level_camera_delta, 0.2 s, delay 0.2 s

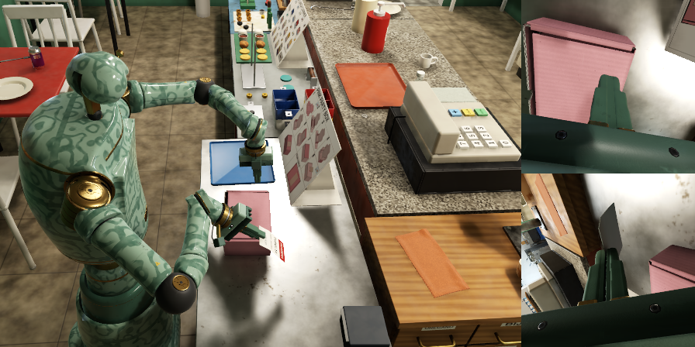R 31 1043 926, 80 60 3, -60 80 -3, 0. L 23 1069 1206, 8 100 0, 100 -8 2, 0. Base. Camera 2045, 2 66 76, 100 -3 0

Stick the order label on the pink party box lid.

R454498585500500506500 L500500500 B500500500
